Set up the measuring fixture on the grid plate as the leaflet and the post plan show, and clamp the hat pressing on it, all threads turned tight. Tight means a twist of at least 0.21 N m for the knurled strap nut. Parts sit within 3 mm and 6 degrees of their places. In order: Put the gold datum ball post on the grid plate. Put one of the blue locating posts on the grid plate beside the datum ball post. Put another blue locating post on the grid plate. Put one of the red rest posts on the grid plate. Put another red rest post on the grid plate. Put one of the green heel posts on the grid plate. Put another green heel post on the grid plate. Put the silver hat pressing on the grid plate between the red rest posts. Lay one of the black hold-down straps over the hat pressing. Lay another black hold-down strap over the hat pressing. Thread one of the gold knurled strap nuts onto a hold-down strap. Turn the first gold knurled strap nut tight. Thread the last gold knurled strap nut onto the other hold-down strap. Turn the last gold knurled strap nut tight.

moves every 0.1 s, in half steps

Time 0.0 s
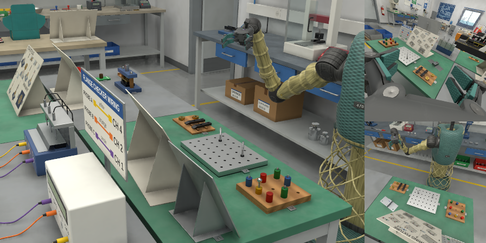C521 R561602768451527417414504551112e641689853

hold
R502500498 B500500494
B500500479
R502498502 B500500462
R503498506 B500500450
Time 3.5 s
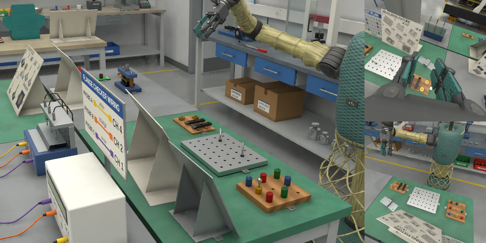C521 R520579721441562448439508579039e598597853

R477508392506504497500e445440426
R481512392506504497500e446446422
R485516393504504500500e452450421
R491520392504502500500e456452419
R495524392504502500500e458456416
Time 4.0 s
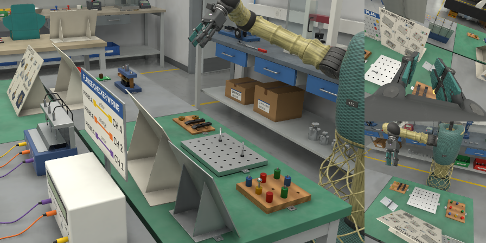C521 R515584692442566453442506581039e584582831

R497524392504502500500e459462414
R499526391504502500500
R501528393504502500500
R505530395502502500500
R512532396502502500500
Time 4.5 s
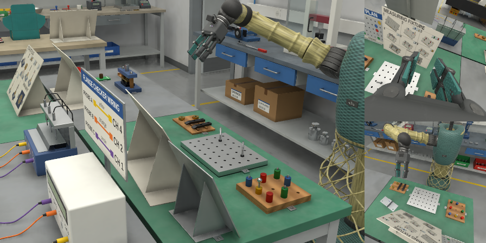C521 R515592663441569457444503582039e574572807

R516536397
R520538397502500502500
R520538399e479490406
R524540398502502500500e480496404
R524542400
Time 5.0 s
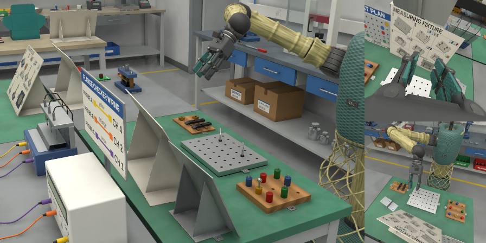C521 R520602635441570460445501583039e568568781

R528544402502500502500
R533544407
R541546408500498502500
R542546410
R544548410500498502500
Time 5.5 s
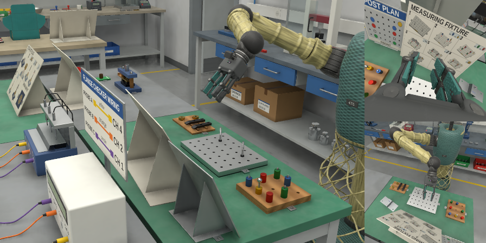C521 R529615609440569460444499583039e566567756

R544548410e499516411
R544546412
R548550416498498500500
R553548419498496502500
R561550422
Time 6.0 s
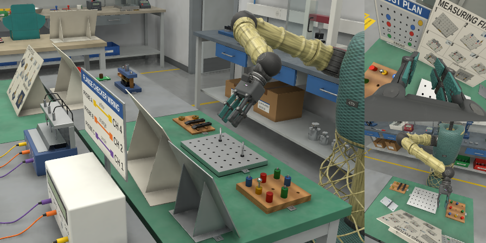C521 R542629586440569459442499582039e568571731

R558546429498496500500
R537530457
R513510488
hold
hold
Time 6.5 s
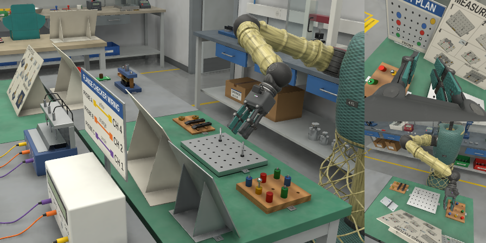C521 R548634578441568457441500581039e569574721

R526520469500498502500
R553542439
R565554424498496500500e519532421
R560556430e517538427
R544564450498498500500
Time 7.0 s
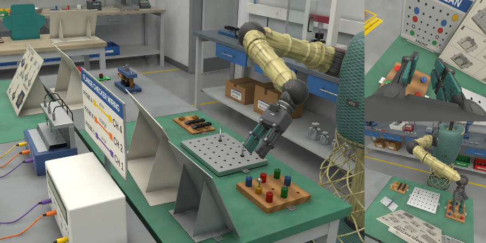C521 R562646562441568455439500580039e573579706

R532570464
R520558479
R509540491
R502516500
hold
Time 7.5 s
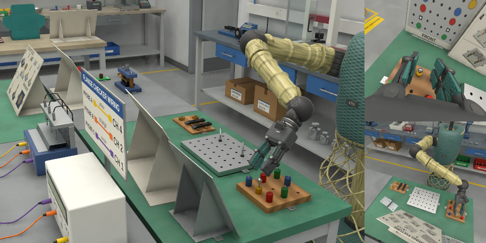C521 R565657559441567455439500579039e575586698

hold
hold
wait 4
R498506500
R496518498
R497536490
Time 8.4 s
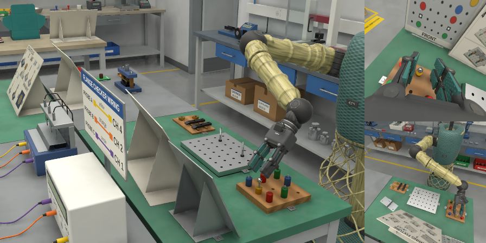C521 R565660558441567455439500579039e574587698

R496548486
R495550489
R495544493
R498534496
R500522498
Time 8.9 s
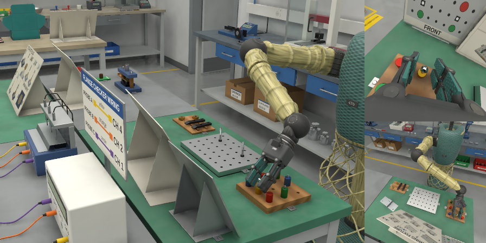C521 R563672556441567455439500579039e574595695

R500512498
hold
hold
R502498502500500500461
hold
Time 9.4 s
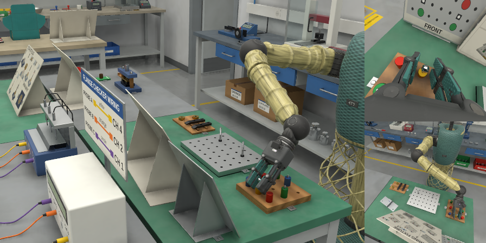C521 R563673556441567455439500579025e574595694

R500500500
hold
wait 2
R500488500
R500472500
R500450502
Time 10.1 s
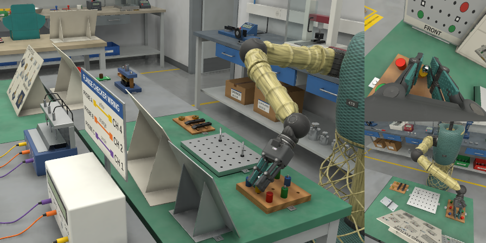C521 R563670556441567455439500579020e574594695

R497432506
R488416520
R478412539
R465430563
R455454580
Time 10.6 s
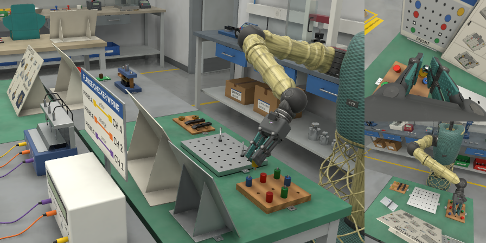C521 R559650564441567455439500579020e572582706

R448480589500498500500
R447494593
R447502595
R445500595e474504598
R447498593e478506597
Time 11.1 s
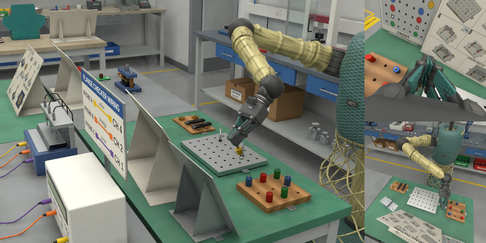C521 R544647590441567454438500579000e564579733

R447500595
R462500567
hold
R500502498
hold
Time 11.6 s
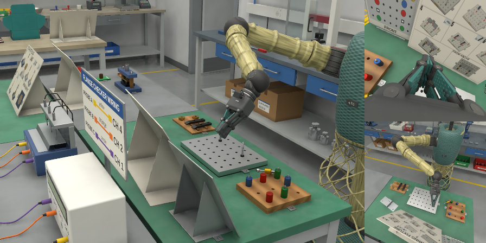C521 R537647603442567454438500579000e562580747

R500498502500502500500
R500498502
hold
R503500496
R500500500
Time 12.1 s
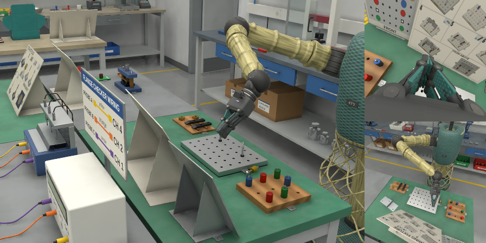C521 R537647603441567455439500579000e562580747

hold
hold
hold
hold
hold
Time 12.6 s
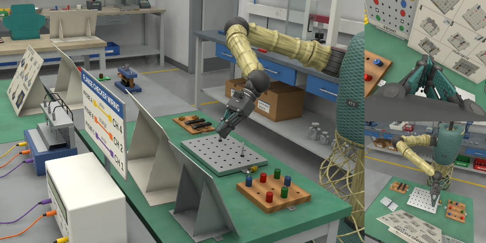C521 R537647604441567455439500579000e562580747

hold
R504500500504500498524
R506502499507498493500
R512506497515498488500
R516510496520498483500
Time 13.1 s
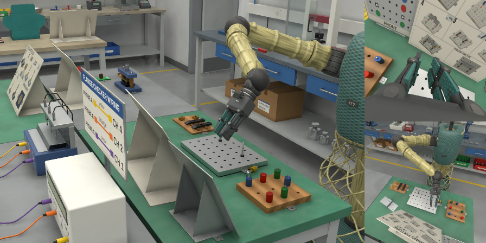C521 R538648603445573458438499579024e562579745

R519510494526496481500
R521510493528494479500
R522510495527496477500
R524512495527496477500
R521512493529496476500
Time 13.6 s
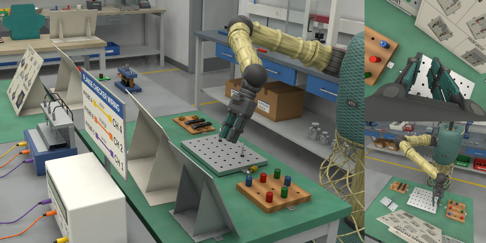C521 R543651602464590477434493575024e565577735

R521510493529496476500
R523512493529496476500
R522512495530496478500
R521510493528496479500
R523510493527496477500
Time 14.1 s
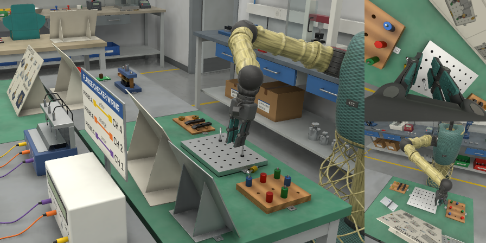C521 R550654600485599501429489570024e567580719

R522512495527496477500
R522512495529494476500
R522510495530496478500
R521510493530496478500
R521512493528496479500
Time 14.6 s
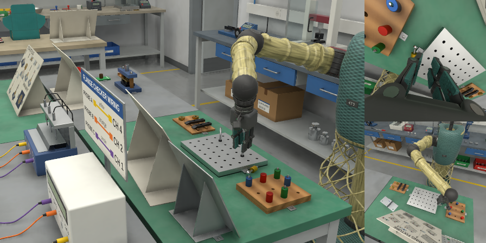C521 R556657599507596527424488564024e572587702

R522516495529496476500e532532430
R522518495529496476500e539524425
R521522493528494479500e543524424
R521532493526494481500e544530428
R518542496522496483500e539536437
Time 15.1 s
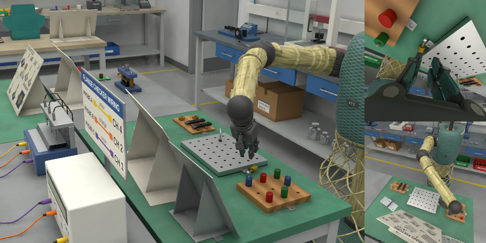C521 R562662598525582551419489557024e582595682

R510542499515498490500e529526458
R504532500e517508476
R500514502e509494489
hold
R500500500500500500500
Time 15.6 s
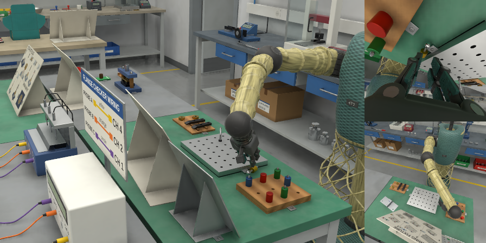C521 R563669597528578556418490556024e587598676

hold
R502502500
R504510500
R504522498
R502532498
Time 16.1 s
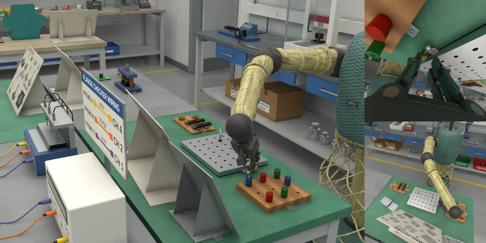C521 R563672597528578556418490556024e587600675

R502536498
R502532500
R502524500
hold
R502506500500500500476
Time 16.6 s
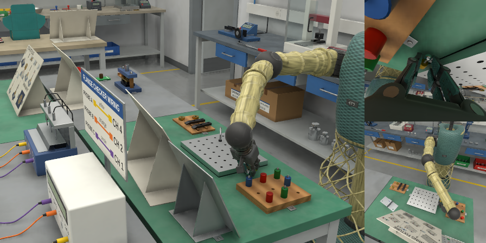C521 R563678597528578556418489556024e587604674

hold
hold
hold
hold
hold
R502492500
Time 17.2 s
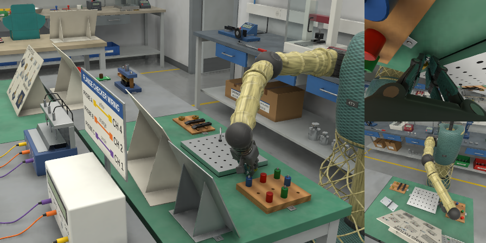C521 R563678597528578557418489556014e587604674

R502478500
R500458502
R498440504498500500500
R493424511493500505500
R484414520489502509500
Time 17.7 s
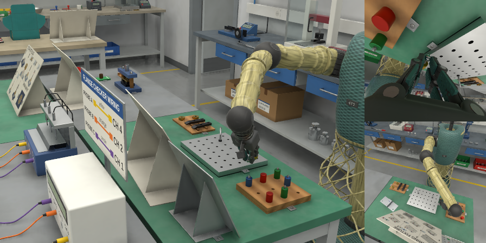C521 R562664598526580554418489556014e586595678

R472426534482502516500
R463450545474502521500
R460470551473504523500
R460484551473504523500
R461494547473502525500
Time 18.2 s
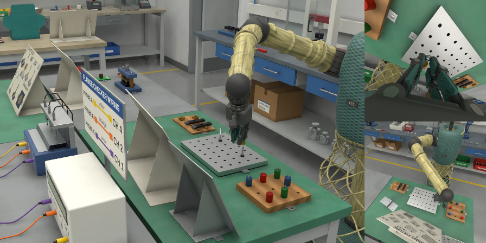C521 R552654611508594533422485561014e577573703

R461498547471502526500
R462498549471502524500
R460498551473502523500
R460498549473502525500
R459498547473502525500
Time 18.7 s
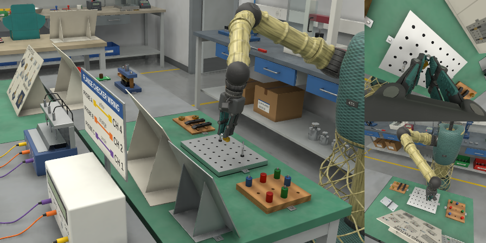C521 R541654624485598508427483566014e572562731

R462498549473502523500
R462498549473502523500
R460498549471502526500
R460498549473502525500
R462498549473504523500
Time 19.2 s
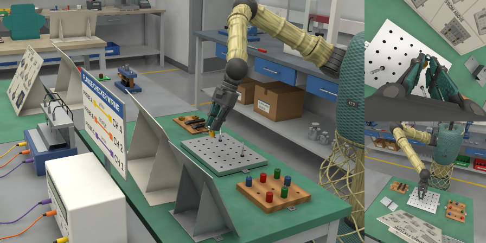C521 R530654638462591484432485572014e571557756

R462498549473504523500
R462500549473502525500
R462500549473502525500
R460504549473502525500
R461512547473502525500
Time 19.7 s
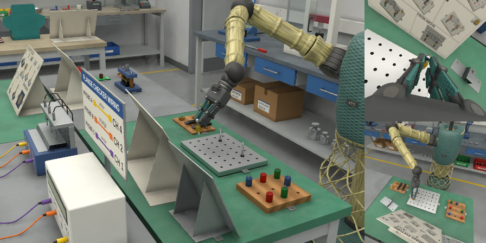C521 R519654652442572463437488577014e571560779

R467530540476502521500
R474546533482502516500
R484544518489500511500
R495532505
R502516500
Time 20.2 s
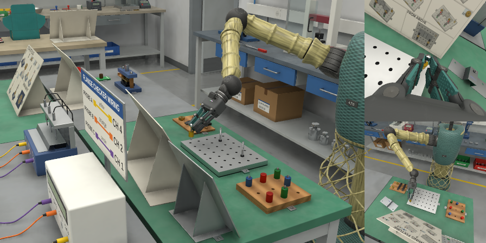C521 R514664658435561456438491578014e567575790

hold
hold
hold
hold
hold
R502498498
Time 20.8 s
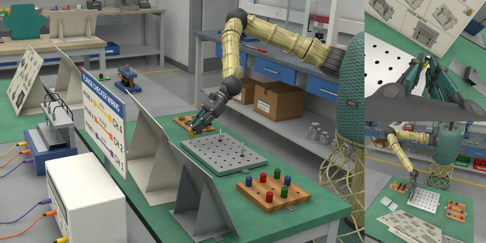C521 R514664658435561456438490578014e567575790

R502498496
hold
hold
hold
R500500502
R497502504
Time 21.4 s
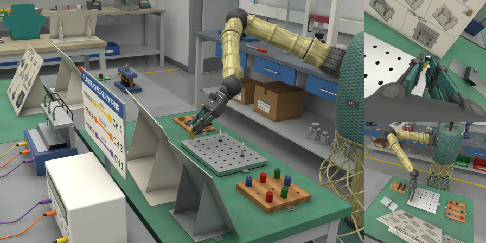C521 R514664657435561456438490578014e567575790

R495502507
R497504506
R498506502
R500508500
R502510498
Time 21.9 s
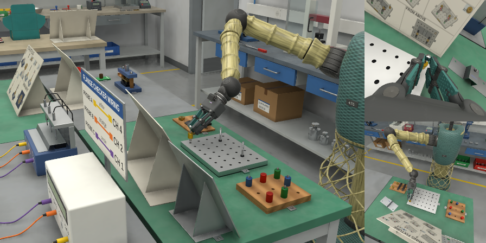C521 R513666659435561456438490578014e567576791

R502510500
R502508500
R500508500
R500508500
R502510500
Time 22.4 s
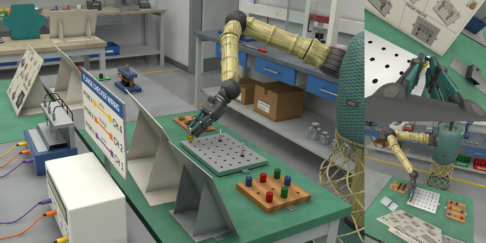C521 R513669659435561456438490578014e566578791

R502510500
R500508498
R500508498
hold
hold
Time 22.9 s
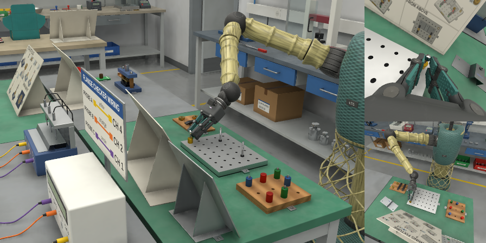C521 R513671658435561456438490578014e566580790

hold
R502500500500502500516
hold
R500500500500500500500
hold
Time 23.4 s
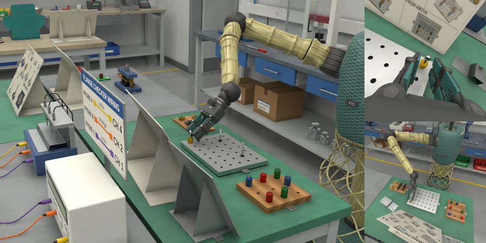C521 R513671659434561456439490578031e565580790

R500494500
R502484500
R504466500
R510440499
R520426485500500500509
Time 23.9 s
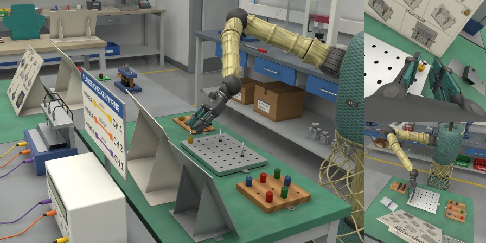C521 R514661658434561456439491578030e568575791

R535432459500502498500
R546452432500504498500
R552476413500506498500
R551492409500506498500
R551498407498506496500
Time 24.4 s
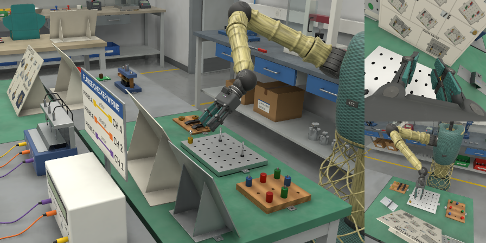C521 R527653638434562458442492581039e568566774

R549500407498506496500
R551498407498506498500
R551500407500504498500
R551500407498504498500
R549500405498506498500
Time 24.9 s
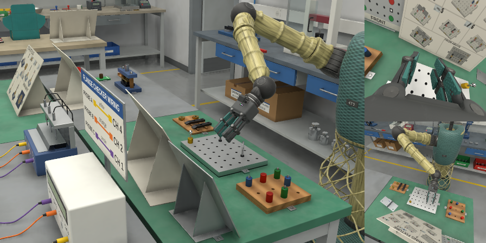C521 R541653612433563461446496584039e568564746

R549500407498506496500
R551498405498504496500
R551498407498504498500
R551500407498506498500
R549502407500506498500
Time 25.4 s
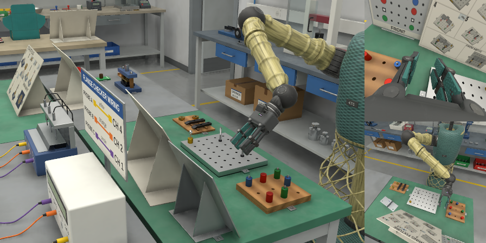C521 R554653586433564464451498587039e574565719

R546510410498504498500
R535522421498504498500
R523530437
R510530463
R500522486498500500500
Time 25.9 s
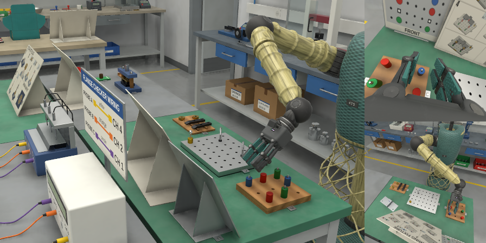C521 R561659570433565465454499589039e580572699

R498510498
hold
hold
hold
hold
R500500502
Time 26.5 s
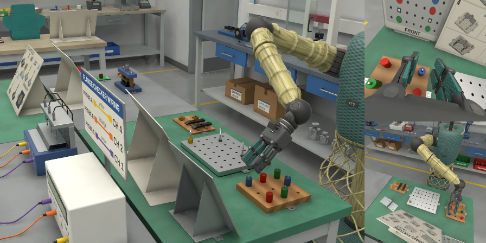C521 R560660570433565465453500589040e580573698

R500500502
hold
hold
R496510497
R491522493
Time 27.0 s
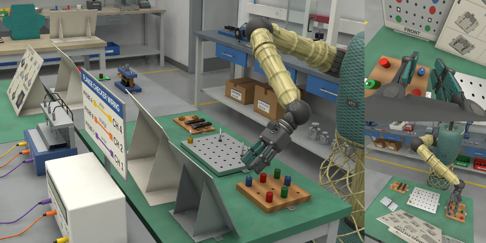C521 R560662569433565465453500589039e579573698

R487538492
R487546492
R491540495
R494526497500500500500
R498512498
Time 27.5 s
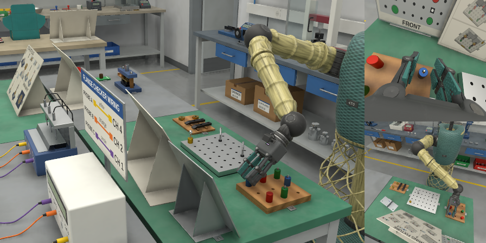C521 R557671568433565465454500589040e578580695

hold
hold
R502500502500500500461
hold
R500500500
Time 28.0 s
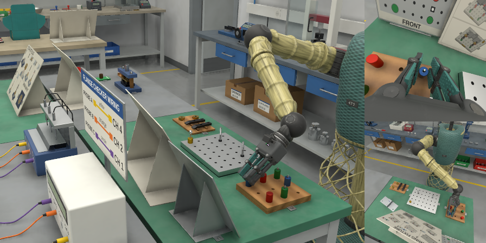C521 R557671568433565465454500589021e578580695

hold
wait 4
R502500498
hold
hold
R502488500
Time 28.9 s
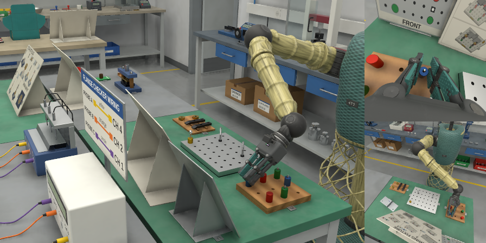C521 R557671568433565465454500589020e578580695

R500472500
R500448502
R497432508
R487418528
R477418547
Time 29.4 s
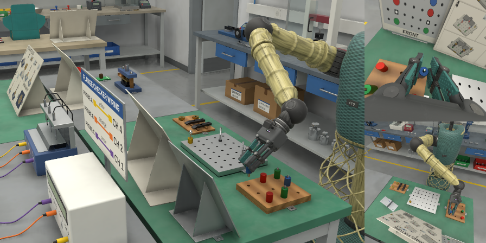C521 R556657570433565465454500589020e579572701

R468434570
R462460587
R457482596
R455496598
R455500598
